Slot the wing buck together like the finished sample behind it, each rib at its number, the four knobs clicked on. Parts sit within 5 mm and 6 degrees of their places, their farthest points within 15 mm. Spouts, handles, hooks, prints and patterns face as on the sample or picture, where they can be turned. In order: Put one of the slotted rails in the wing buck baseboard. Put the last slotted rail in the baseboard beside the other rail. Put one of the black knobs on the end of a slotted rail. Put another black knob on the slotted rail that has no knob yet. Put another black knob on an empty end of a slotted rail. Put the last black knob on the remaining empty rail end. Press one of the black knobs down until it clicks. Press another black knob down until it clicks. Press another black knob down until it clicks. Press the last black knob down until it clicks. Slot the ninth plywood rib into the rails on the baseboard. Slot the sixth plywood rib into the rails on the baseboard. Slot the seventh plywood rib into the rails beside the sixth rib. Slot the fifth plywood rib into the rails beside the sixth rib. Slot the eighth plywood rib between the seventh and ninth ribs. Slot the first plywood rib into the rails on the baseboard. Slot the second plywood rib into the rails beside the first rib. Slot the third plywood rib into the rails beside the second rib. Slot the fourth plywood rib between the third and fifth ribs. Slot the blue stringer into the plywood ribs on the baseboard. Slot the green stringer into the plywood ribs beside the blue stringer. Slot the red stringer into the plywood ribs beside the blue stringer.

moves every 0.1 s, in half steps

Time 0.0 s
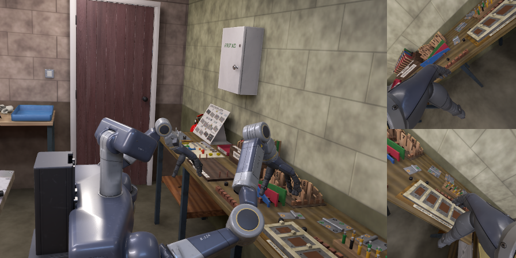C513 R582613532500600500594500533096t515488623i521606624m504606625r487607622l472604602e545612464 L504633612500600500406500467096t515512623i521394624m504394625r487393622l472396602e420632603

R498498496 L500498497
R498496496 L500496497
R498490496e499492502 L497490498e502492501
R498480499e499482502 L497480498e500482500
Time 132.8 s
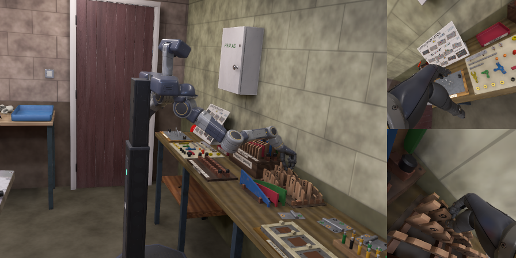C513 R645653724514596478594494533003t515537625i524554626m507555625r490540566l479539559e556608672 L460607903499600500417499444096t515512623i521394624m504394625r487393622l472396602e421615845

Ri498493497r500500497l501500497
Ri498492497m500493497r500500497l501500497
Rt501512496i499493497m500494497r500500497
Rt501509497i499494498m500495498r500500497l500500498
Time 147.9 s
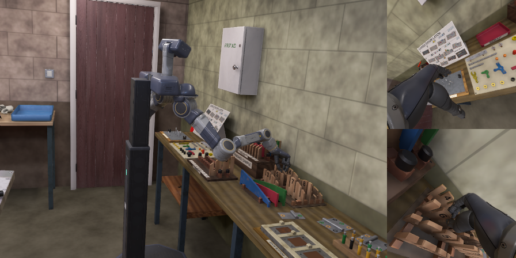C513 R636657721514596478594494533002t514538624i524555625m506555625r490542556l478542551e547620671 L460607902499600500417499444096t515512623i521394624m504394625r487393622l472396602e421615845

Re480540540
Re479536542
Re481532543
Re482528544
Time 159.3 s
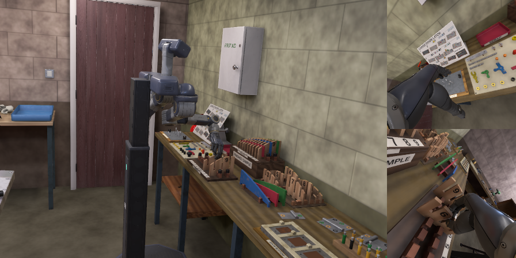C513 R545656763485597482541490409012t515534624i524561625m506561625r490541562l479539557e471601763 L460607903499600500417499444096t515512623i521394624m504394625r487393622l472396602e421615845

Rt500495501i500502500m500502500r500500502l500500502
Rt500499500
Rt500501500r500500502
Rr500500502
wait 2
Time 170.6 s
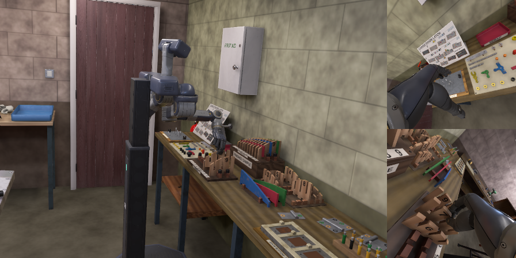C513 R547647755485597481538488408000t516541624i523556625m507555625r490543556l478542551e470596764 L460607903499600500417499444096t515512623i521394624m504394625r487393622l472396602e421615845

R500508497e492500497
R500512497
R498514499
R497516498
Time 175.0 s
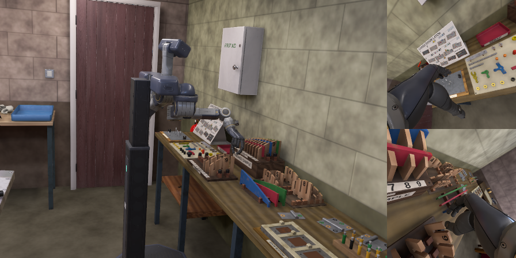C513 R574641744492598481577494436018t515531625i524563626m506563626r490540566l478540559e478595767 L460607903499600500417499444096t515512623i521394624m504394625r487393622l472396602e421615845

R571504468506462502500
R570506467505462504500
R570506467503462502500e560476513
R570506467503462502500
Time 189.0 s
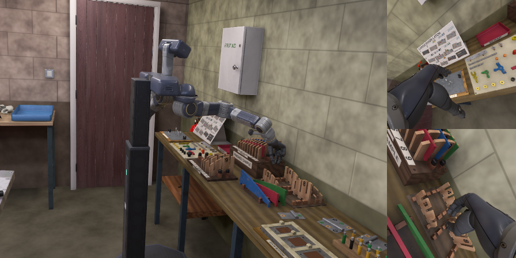C513 R623639702515597483573501569017t515531624i524563625m506563625r490540566l479539560e550580747 L460607903499600500417499444096t515512623i521394624m504394625r487393622l472396602e421615845

R581496431498534496500e541500448
R583496429497536498500e538504446
R581496431497536498500e536506442
R578502436497532498500e534506438
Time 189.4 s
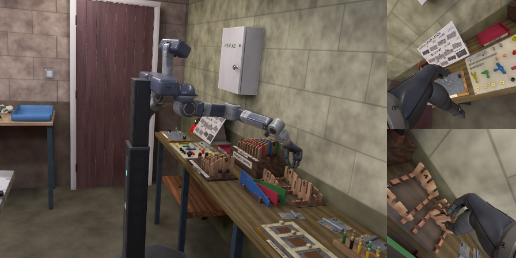C513 R641639687510597478588501547017t515531624i524563625m506563625r490540566l479539560e559581734 L460607903499600500417499444096t515512623i521394624m504394625r487393622l472396602e421615845

R562520447498526496500
R543536462498518496500
R522540481498510499500
R506530495
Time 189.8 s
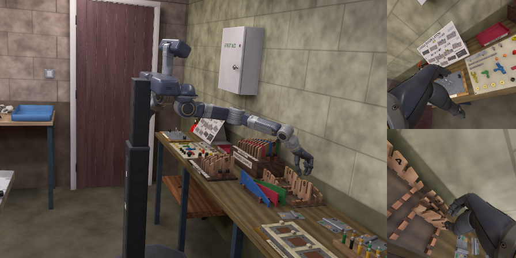C513 R652645678508597476594501534017t515531624i524563625m506563626r490540566l479539560e563585724 L460607902499600500417499444096t515512623i521394624m504394625r487393622l472396602e421615845

R500516500
hold
R498500499
hold
hold
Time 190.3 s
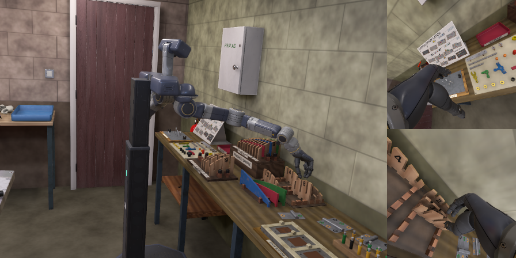C513 R652647678508597475594501534017t515531624i524563625m506563625r490540566l479539560e563586724 L460607903499600500417499444096t515512623i521394624m504394625r487393622l472396602e421615845

hold
R497512498
R497524498
R497528498501500498500
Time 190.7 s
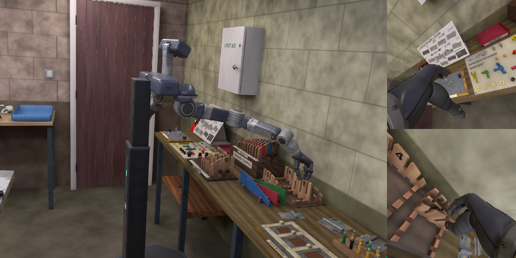C513 R652651678508597475594501534017t515531624i524563625m506563626r490540566l479539560e563588723 L460607903499600500417499444096t515512623i521394624m504394625r487393622l472396602e421615845

R498522496
R498512496
hold
hold
Rt500504500i500496500m500495500
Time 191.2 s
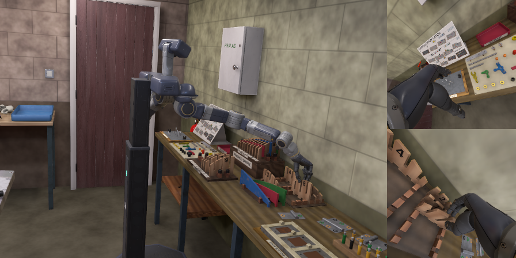C513 R652653678509597476594500534017t515531624i524563625m506563626r490540566l479539560e563590723 L460607902499600500417499444096t515512623i521394624m504394625r487393622l472396602e421615845

Rt500505500
Ri500495500m500494500
Rt500504500i500495500m500494500
R498500499t500504500i500495500m500494500
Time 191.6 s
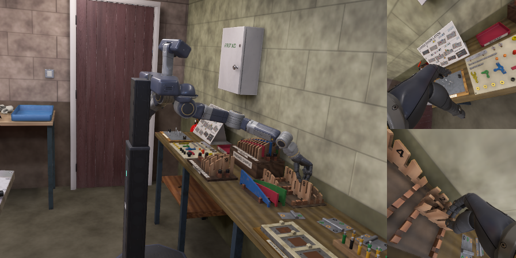C513 R652653678509597476594500534007t515536624i524557625m506557626r490540566l479539560e563590723 L460607903499600500417499444096t515512623i521394624m504394625r487393622l472396602e421615845

Rt500504500i500495500m500497500
Rt500499500i500495500m500500499
Rt500506498i499498499m500496498l500500499
Rt501513496i499496498m500493497r500500498l500500498
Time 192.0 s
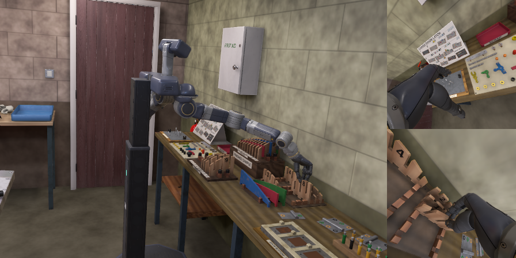C513 R652653678509597476594500534004t515535625i524554626m506555625r490540566l479539560e563590723 L460607903499600500417499444096t515512623i521394624m504394625r487393622l472396602e421615845

Rt502519493i498494497m499492496r500500497l501500497
Rt501512496i499496498m499495497r500500497
Rm499494497r500500497l501501497
Ri499495498r500500497
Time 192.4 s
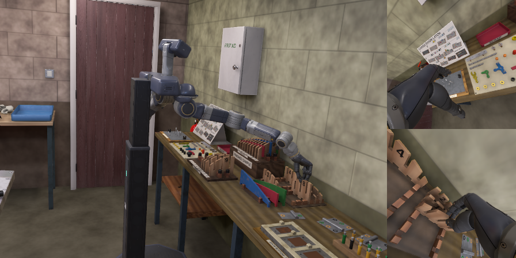C513 R652653678509597476594500534002t515538624i523555625m506554625r490540562l479539556e563590723 L460607903499600500417499444096t515512623i521394624m504394625r487393622l472396602e421615845

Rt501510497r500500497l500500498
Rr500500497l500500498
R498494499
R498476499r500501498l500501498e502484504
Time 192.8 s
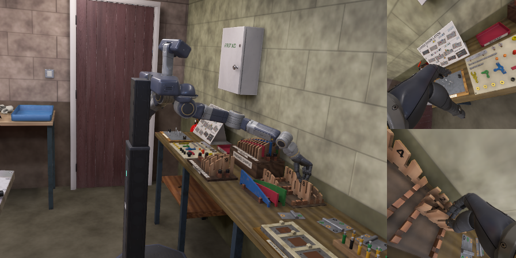C513 R652653678509597476594500534002t515538624i523554625m506554625r491540559l479540554e563590723 L460607902499600500417499444096t515512623i521394624m504394625r487393622l472396602e421615845

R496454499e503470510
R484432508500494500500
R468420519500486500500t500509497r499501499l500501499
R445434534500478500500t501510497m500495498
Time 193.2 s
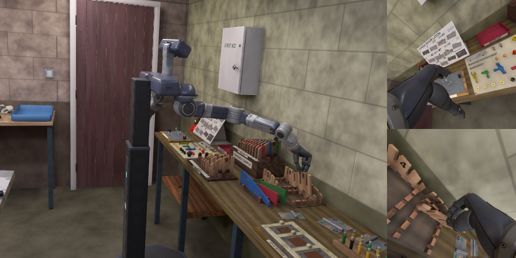C513 R648640680510597476592500538000t516540624i523552625m506552624r490541558l479541552e562582728 L460607902499600500417499444096t515512623i521394624m504394625r487393622l472396602e421615845

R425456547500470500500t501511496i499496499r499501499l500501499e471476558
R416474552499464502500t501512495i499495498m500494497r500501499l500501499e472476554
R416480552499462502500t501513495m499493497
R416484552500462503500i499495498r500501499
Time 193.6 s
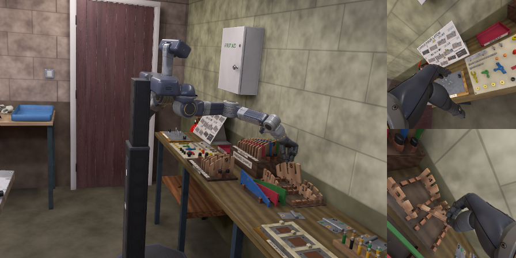C513 R632633692516596478580500560000t516541624i523551624m507552624r490542556l478542551e555578741 L460607903499600500417499444096t515512623i521394624m504394625r487393622l472396602e421615846

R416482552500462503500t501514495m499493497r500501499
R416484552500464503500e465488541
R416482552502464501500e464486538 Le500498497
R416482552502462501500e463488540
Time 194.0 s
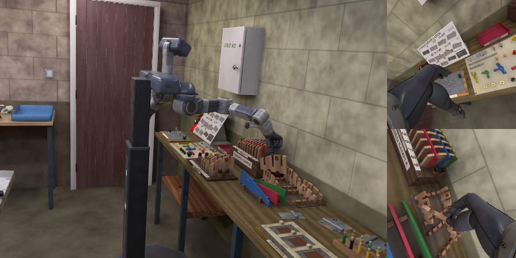C513 R614628704521596483560500580000t515541624i523551624m506551625r490543556l478542551e547575750 L460607903499600500417499444096t515512623i521394624m504394625r487393622l472396602e421614845

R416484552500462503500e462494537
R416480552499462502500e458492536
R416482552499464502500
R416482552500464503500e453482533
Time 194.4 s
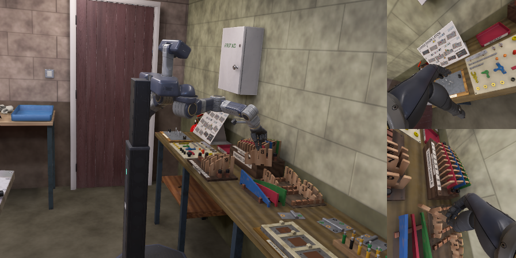C513 R596624716525596489536501593000t515541624i523551624m506551625r490543556l478542551e538574758 L460607903499600500417499444096t515512623i521394624m504394625r487393622l472396602e421615846

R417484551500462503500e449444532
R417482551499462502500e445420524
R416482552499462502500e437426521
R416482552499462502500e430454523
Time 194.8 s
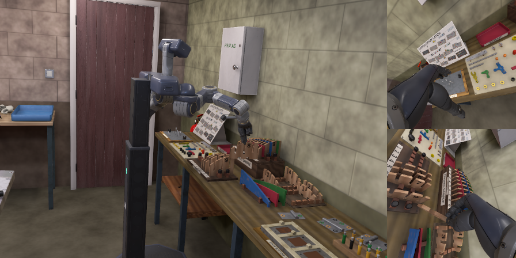C513 R578621729526596496508502600000t515541624i523551624m506551625r490543556l478542551e525560765 L460607903499600500417499444096t515512623i521394624m504394625r487393622l472396602e421615845

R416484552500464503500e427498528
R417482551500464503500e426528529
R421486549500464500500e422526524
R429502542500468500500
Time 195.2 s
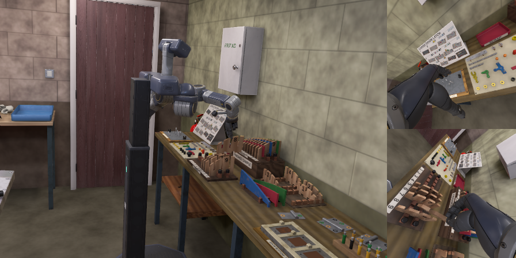C513 R560617741526596502481503598000t515541624i523551624m506551625r490543556l478542551e508562770 L460607903499600500417499444096t515512623i521394624m504394625r487393622l472396602e421615845

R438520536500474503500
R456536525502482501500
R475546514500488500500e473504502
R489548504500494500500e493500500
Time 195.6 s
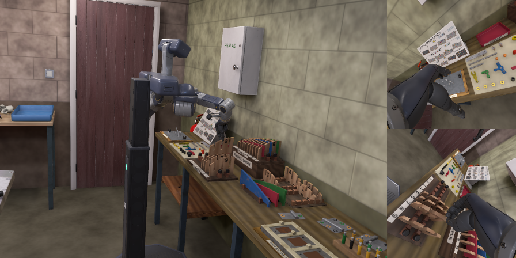C513 R550624747525597506466503594000t515541624i523551624m506551625r490543556l478542551e498565772 L460607903499600500417499444096t515512623i521394624m504394625r487393622l472396602e421615845

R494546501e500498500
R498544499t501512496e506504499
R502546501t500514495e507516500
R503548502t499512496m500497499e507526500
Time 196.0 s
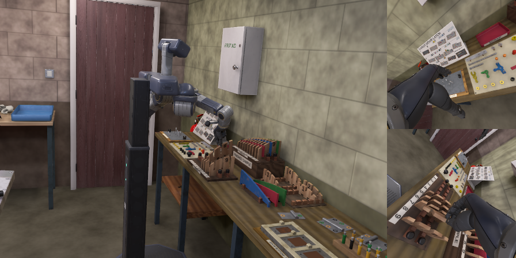C513 R549634747525597506466503594000t517542624i522549624m506547623r490543556l478542551e499567772 L459607902499600500417500444096t515512623i521394624m504394625r487393622l472396602e421615845

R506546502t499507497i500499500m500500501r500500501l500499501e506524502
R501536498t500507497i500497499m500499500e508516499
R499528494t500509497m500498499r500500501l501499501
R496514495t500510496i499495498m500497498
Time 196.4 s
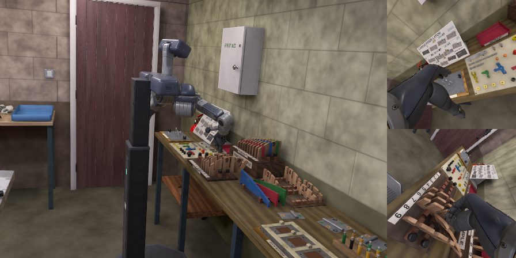C513 R550643748525597506466503594000t516542623i524551625m506548623r490542557l478541552e501571772 L460607903499600500417499444096t515512623i521394624m504394625r487393622l472396602e421615846

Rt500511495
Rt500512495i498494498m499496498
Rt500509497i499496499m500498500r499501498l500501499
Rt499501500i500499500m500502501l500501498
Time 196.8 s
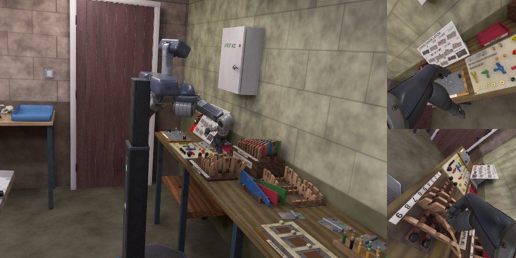C513 R549643748525597506466503594000t516543623i523551625m506547623r490543557l479541552e501571772 L460607903499600500417499444096t515512623i521394624m504394625r487393622l472396602e421615845

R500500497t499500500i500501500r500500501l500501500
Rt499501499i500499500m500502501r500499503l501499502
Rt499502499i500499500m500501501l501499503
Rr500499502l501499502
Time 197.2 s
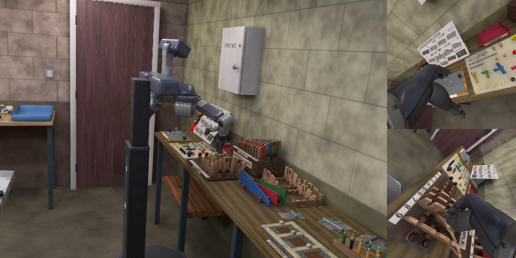C513 R549643748525597506466503594000t516541624i524552625m506549624r490542559l479541553e501571772 L460607903499600500417499444096t515512623i521394624m504394625r487393622l472396602e421615845

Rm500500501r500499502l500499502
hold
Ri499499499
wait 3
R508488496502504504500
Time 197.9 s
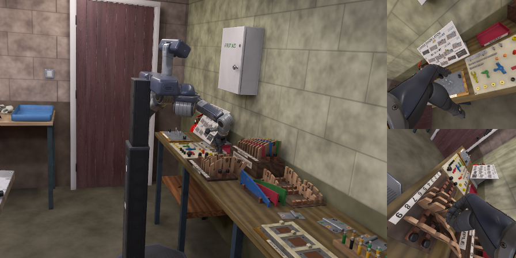C513 R550643748525597506466503594000t516541624i523552625m506548625r490541560l478540555e501571772 L460607903499600500417499444096t515512623i521394624m504394625r487393622l472396602e421615845

R520478493504508508500t499500500i500501500m500503500r500500501l501500501
R534484491506512515500t499494501i500507501m501510501r500499503l501499502
R547494487510518520500t499489501i501511501m500515501r500498504l501499504
R552498487512520521500t499489501i500511501m500513501l500499504
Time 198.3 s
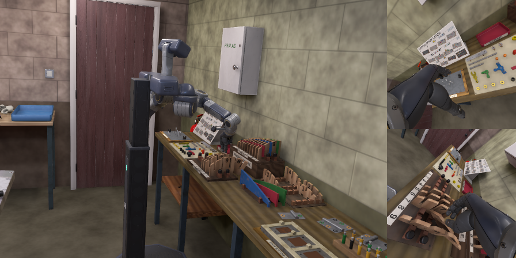C513 R558640746514599510477493597011t515534625i524560626m506560625r490540564l479539558e512570770 L460607903499600500417499444096t515512623i521394624m504394625r487393622l472396602e421615845

R552500487513520520500i500506500r500500502l500500502e580486473
R551500485513520520500t500497500r500501502l500500501e580474467
R551500485514520518500e576470462
R550500487514520518500e571480458
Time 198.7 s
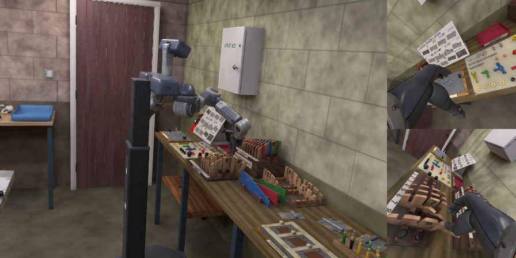C513 R569641744501598519494481598019t515530625i524564626m506564626r490540566l479539559e530566763 L460607903499600500417499444096t515512623i521394624m504394625r487393622l472396602e421615845

R550500487514520518500e564494458
R547506487515520516500
R539514491513518512500
R523520500510510507500
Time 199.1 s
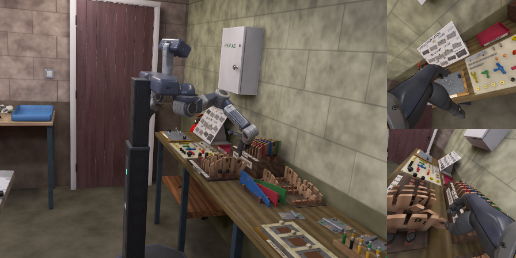C513 R578643743493595529510472595020t515530625i524564626m506564626r490540566l479539559e543566754 L460607902499600500417499444096t515512623i521394624m504394625r487393622l472396602e421615845

R508522503
R499514502500502500500
R498506499500502500500
hold
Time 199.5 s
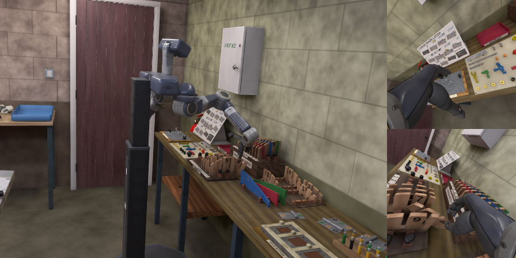C513 R579645744492595530511471595020t515530625i524564626m506564626r490540566l479539559e544568753 L460607903499600500417499444096t515512623i521394624m504394625r487393622l472396602e421615845

hold
hold
hold
R497508500
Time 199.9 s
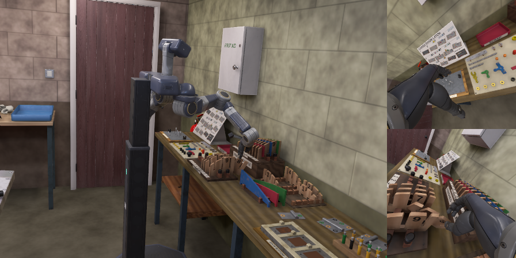C513 R579646744493595530511471595020t515530625i524564626m506564626r490540566l479539559e544568753 L460607903499600500417499444096t515512623i521394624m504394625r487393622l472396602e421615845

R498518503
R496520505
R496520505
R498518503e500508500
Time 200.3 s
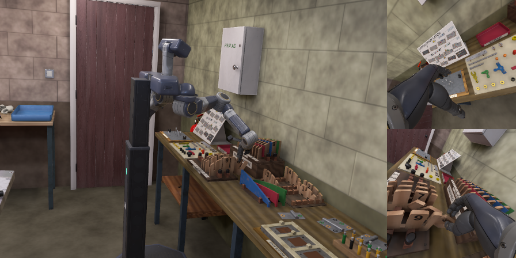C513 R578650745492595530511471595020t515530625i524564626m506564626r490540566l479539559e544571754 L460607903499600500417499444096t515512623i521394624m504394625r487393622l472396602e421615845

R498516503e501504498
R499508502501500498500e500502500
Re500502500
hold
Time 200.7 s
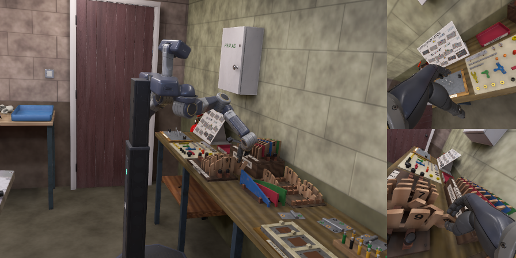C513 R578652746493595531511470595020t515530625i524564626m506564626r490540566l479539559e544572753 L460607903499600500417499444096t515512623i521394624m504394625r487393622l472396602e421615846

Rt500505500i500495500m500495500
Rt500506500
Rt500506500i500494500m500494500
Rt500505500i500494500m500494500
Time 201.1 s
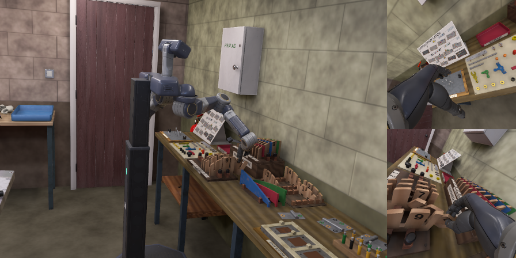C513 R578652746493595531511470595008t515535625i524558626m506559626r490540566l479539559e544572753 L460607903499600500417499444096t515512623i521394624m504394625r487393622l472396602e421615846

Rt500505500i500494500m500494500
Rt500501499i500498499m500499499
Rt501509497i499496498m500497498r500500499l500500499
Rt501517494i498493497m500494496r500500497l501500497
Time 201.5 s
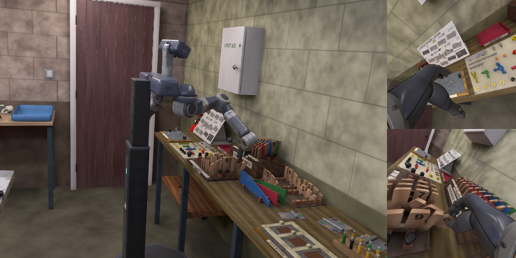C513 R578652746493595531511470595005t515536624i524556626m506557625r490540565l478539559e544572753 L460607903499600500417499444096t515512623i521394624m504394625r487393622l472396602e421615846

Rt502521492i498490496m499491496
Rm499491495r500500497l501501497
Rt502520492i498489496m499490495r500500497l501501497
hold
Rr500500497l500500498
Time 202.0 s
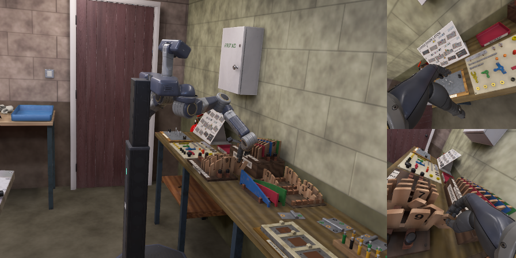C513 R578652746493595531511470595004t515538624i524556626m506556625r490540561l479540554e544572753 L460607903499600500417499444096t515512623i521394624m504394625r487393622l472396602e421615846

R500498497
R502488497498498499500r500501497l500500498
R503478500498496496500
R496478505494492491500
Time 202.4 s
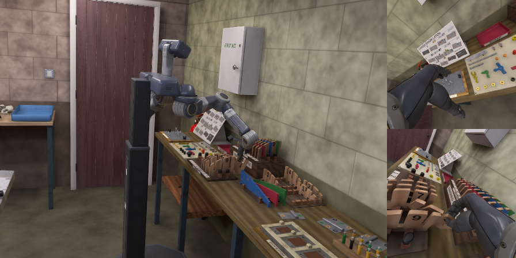C513 R579649746495596529508471596004t515538624i524556626m506556625r490541558l479540552e543571754 L460607903499600500417499444096t515512623i521394624m504394625r487393622l472396602e421615846

R491484508491488488500r500501498l500501499
R488486509491486486500
R486486509491486486500e468488523
R486486509491486486500m500491496r499501499l500501499e470484520
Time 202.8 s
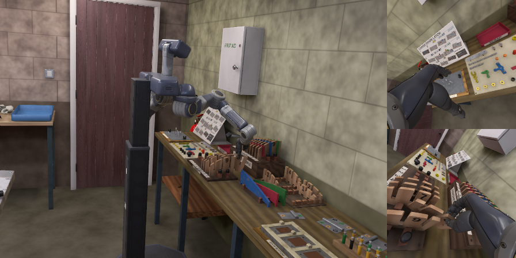C513 R577646749502598521495479598004t515538624i524556626m506556625r490542556l478541551e537568759 L460607903499600500417499444096t515512623i521394624m504394625r487393622l472396602e421615846

R487488510491486486500
R487488508492486484500
R487488508494486485500
R487486510494486485500
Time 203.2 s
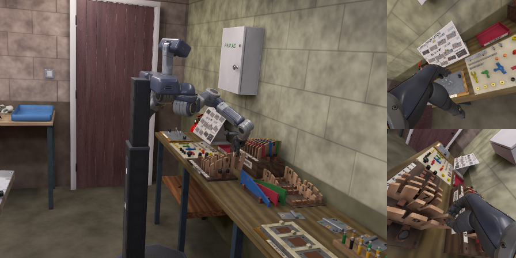C513 R575644751512598516483486597004t515538624i524556626m507557625r490542556l478542551e529567763 L460607903499600500417499444096t515512623i521394624m504394625r487393622l472396602e421615845

R486488509494486485500
R487488508495486484500
R485488506495486484500
R476490505495486484500
